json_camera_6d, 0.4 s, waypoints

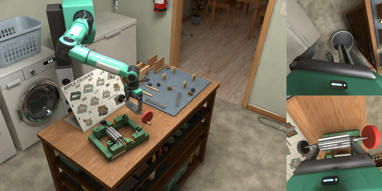R -56 51 1600, 0 81 58, 66 43 -61, 102. L -228 -748 2289, 0 82 58, 22 56 -80, 110. Base. Camera 1138, 0 -82 -58
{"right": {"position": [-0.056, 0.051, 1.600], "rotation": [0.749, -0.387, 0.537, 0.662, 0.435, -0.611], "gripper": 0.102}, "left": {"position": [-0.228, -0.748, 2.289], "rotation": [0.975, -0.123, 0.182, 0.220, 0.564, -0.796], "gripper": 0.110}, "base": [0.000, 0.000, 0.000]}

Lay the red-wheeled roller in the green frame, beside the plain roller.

{"right": {"position": [-0.110, 0.102, 1.532], "rotation": [0.772, -0.369, 0.517, 0.635, 0.442, -0.633], "gripper": 0.091}, "left": {"position": [-0.229, -0.748, 2.290], "rotation": [0.975, -0.124, 0.182, 0.220, 0.563, -0.797], "gripper": 0.110}, "base": [0.000, 0.000, 0.000]}
